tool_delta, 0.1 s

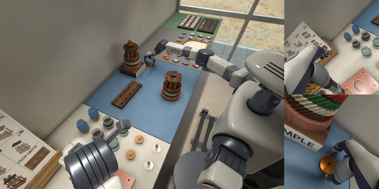R 45 772 1070, 0 100 0, -83 0 56, 60, tips 15 10 124, 23 86 126, 6 84 125, -10 40 66, -21 39 60. L -170 463 157, 0 100 0, 80 0 -60, 96, tips 15 12 123, 21 -106 124, 4 -106 125, -13 -107 122, -28 -104 102. Base. Camera 792, -2 74 67, 100 3 0

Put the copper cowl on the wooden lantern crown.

R500500505500500500492t500504500i500496500m500495500r500500500l500500499 L500500500 B500500500
